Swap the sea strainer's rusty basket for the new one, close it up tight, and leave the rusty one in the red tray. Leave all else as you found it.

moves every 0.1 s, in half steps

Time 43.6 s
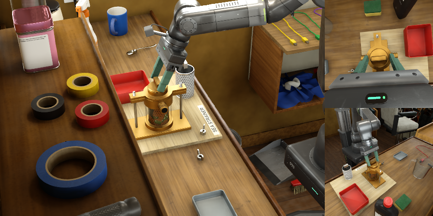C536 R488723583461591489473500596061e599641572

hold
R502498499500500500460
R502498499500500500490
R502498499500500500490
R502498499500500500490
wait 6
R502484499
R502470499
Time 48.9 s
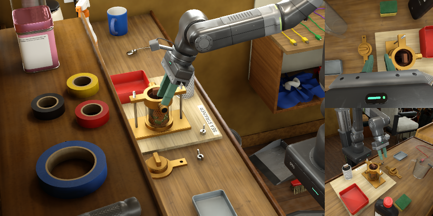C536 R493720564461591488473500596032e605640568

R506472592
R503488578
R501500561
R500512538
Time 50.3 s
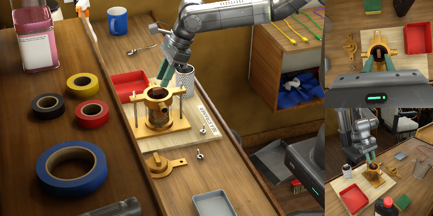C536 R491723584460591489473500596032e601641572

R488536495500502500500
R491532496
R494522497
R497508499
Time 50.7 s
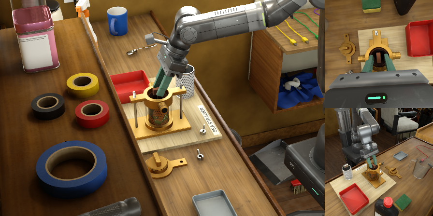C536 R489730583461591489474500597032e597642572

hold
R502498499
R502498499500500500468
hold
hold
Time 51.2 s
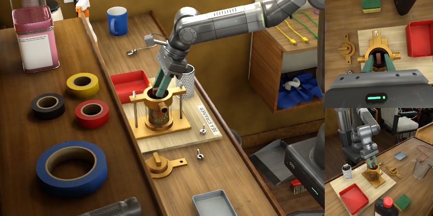C536 R488730583461591489474500597024e597642572

hold
hold
hold
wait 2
R502486499
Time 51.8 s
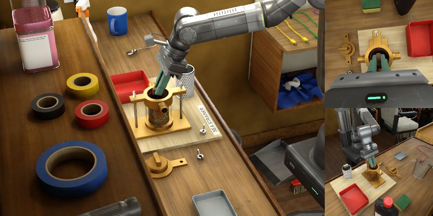C536 R488730583461591489474500597011e597642572

R502468499
R504448498
R504434498
R504426500
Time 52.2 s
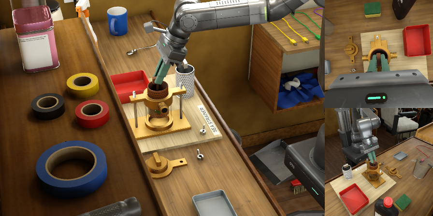C536 R488718583461591489474500597011e600641572

R502426499
R502426499
R502428499
R498438505
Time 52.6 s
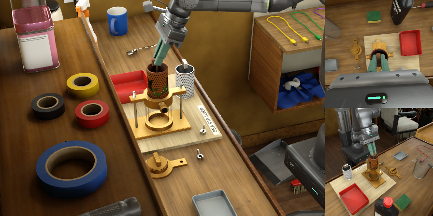C536 R488702583461591489474500597011e603640572

R493450513500502500500
R480468535500508500500
R464484560500512500500
R450498581500516500500
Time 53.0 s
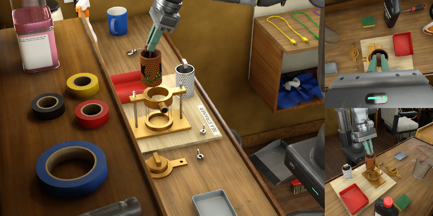C536 R482697593461592492481500598011e597642574

R443510594502522499500
R442520596503526501500
R444528595501526502500
R448536589499524503500
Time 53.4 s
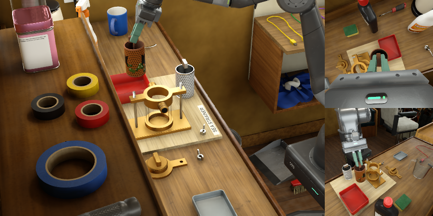C536 R469702614460592499499500600011e582648580

R451544583501522502500
R460546566501518502500
R472544549501512502500
R485540528501506502500
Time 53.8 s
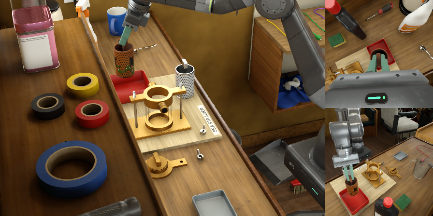C536 R461713628459591504511500599011e570656586

R496534514
R500518504500502500500
R502502499
hold
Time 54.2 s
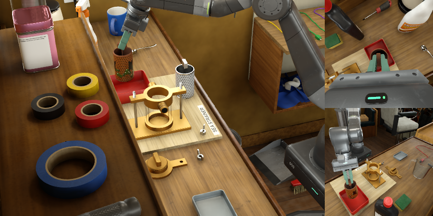C536 R460716629460591505512500599011e569657587

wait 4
R505496497
hold
hold
hold
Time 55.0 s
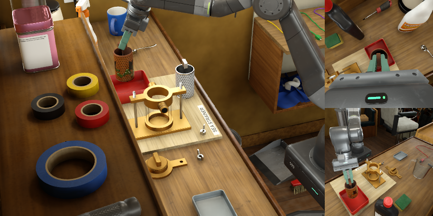C536 R461716629460591505512500599011e569657587

R502512499
R502528499
R502538499
R502540499
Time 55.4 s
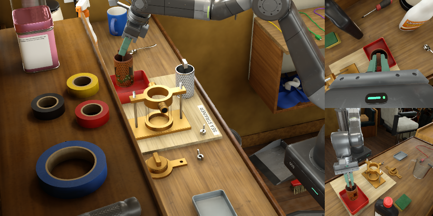C536 R460723629460591505512500599011e568657587

R504540498
R504538498
R504528498
R504518498
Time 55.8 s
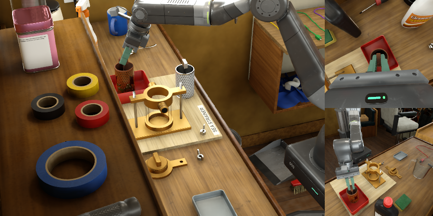C536 R460731629460591505512500599011e567658588

R502508499
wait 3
R504498498500500500518
hold
hold
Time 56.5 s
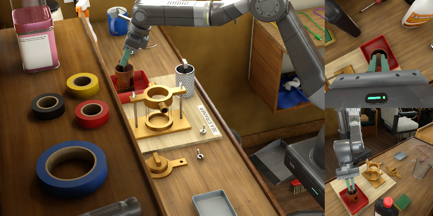C536 R460732629460591505512500599011e567658588

hold
hold
hold
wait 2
R509482500
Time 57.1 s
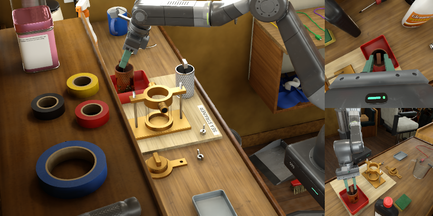C536 R460732629460591505512500599029e567658588

R520468499
R535466497501498502500
R550472496500494500506
R575474496500490500500
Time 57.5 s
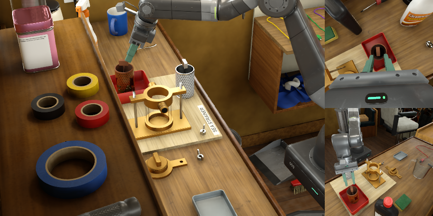C536 R467726628459591504510500600029e573654587

R597478496499484498512
R614480494501480497500
R619484494501478497504
R617488494499478498500
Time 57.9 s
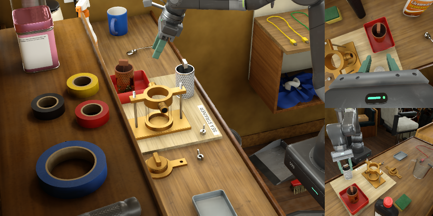C536 R490722627460592499496500600045e592644584

R610492494499480498503
R595496495499484498500
R575500496502490499500
R550506496502494499500
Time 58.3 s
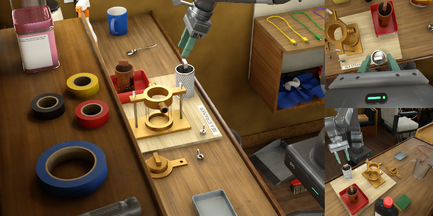C536 R511721627460592494484500599048e608640581

R529510496
R514508497499500498500
hold
hold
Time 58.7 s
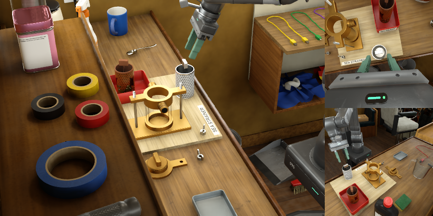C536 R515723626461592493483500599048e611639580

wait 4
R500500500
hold
hold
R501498497
hold
R499500498
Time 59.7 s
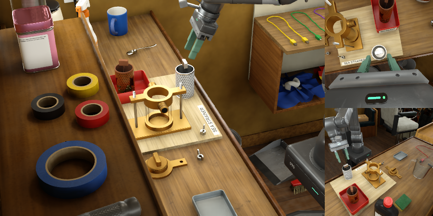C536 R514723626461592493483500599048e610639580

R495512498500496500500
R487526498500492500500
R484536495500492500500
R484538495
